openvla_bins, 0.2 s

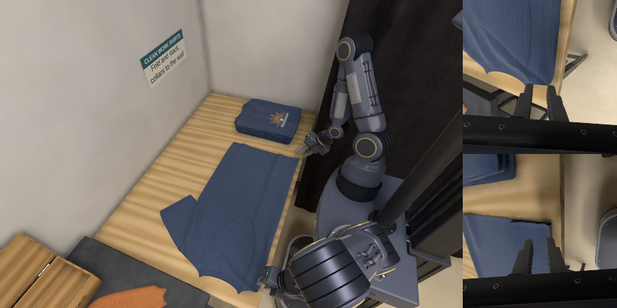R 352 -5 1203, -42 45 79, 82 56 12, 20. L 109 432 821, -42 45 79, 82 56 12, 20. Base. Camera 980, -5 -67 -74

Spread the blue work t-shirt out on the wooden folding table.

125 120 121 126 133 123 46 125 120 121 126 133 123 47 128 128 128
